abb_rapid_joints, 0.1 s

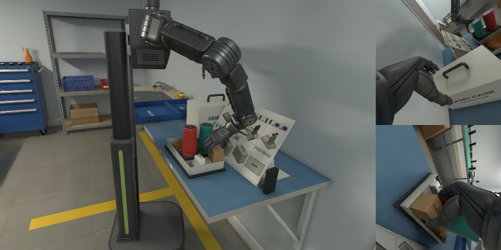R joints 74 50 -126 88 -62 65 -7, 328 -257 907, -4 51 -86, -95 -29 -13, 63, tips 13 1 104, 17 77 105, 4 77 106, -10 77 102, -23 79 90. L joints 61 97 -84 118 130 -35 -67, 384 326 1121, 11 -17 -98, -53 83 -20, 72, tips 13 3 104, 18 -81 105, 3 -81 105, -10 -82 102, -23 -82 89. Torso joints 919. Base. Camera 104 -1140 1357, 10 93 -36, 99 -10 3
T_ROB_R: MoveAbsJ [73.5,49.6,-126.3,87.6,-61.8,65.0,-7.0], vmax, fine, tool0;
T_ROB_R: g_MoveTo 63.2;
T_ROB_R: Set_thumb [12.6,1.0,104.5];
T_ROB_R: Set_index [17.5,76.8,105.4];
T_ROB_R: Set_middle [3.5,76.9,105.6];
T_ROB_R: Set_ring [-10.2,77.3,101.8];
T_ROB_R: Set_little [-23.4,79.0,90.2];
T_ROB_L: MoveAbsJ [60.6,97.2,-83.6,117.9,130.3,-35.5,-67.2], vmax, fine, tool0;
T_ROB_L: g_MoveTo 71.8;
T_ROB_L: Set_thumb [12.5,2.9,104.1];
T_ROB_L: Set_index [17.5,-81.5,105.4];
T_ROB_L: Set_middle [3.3,-81.5,105.2];
T_ROB_L: Set_ring [-10.5,-81.6,102.1];
T_ROB_L: Set_little [-23.2,-82.1,88.9];
Set_torso [919.2];
Set_base [0.0,0.0,0.0];

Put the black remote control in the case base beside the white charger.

T_ROB_R: MoveAbsJ [76.0,51.4,-126.3,90.6,-62.2,66.5,-5.6], vmax, fine, tool0;
T_ROB_R: g_MoveTo 63.4;
T_ROB_R: Set_thumb [12.7,1.2,104.5];
T_ROB_R: Set_index [17.4,77.4,105.4];
T_ROB_R: Set_middle [3.6,76.9,105.6];
T_ROB_R: Set_little [-23.3,79.2,90.6];
T_ROB_L: MoveAbsJ [60.6,97.2,-83.5,117.9,130.3,-35.5,-67.2], vmax, fine, tool0;
T_ROB_L: g_MoveTo 72.0;
T_ROB_L: Set_thumb [12.6,3.0,104.1];
T_ROB_L: Set_index [17.5,-81.3,105.4];
T_ROB_L: Set_middle [3.6,-81.5,105.2];
T_ROB_L: Set_ring [-10.4,-81.8,102.1];
T_ROB_L: Set_little [-22.9,-82.3,88.9];
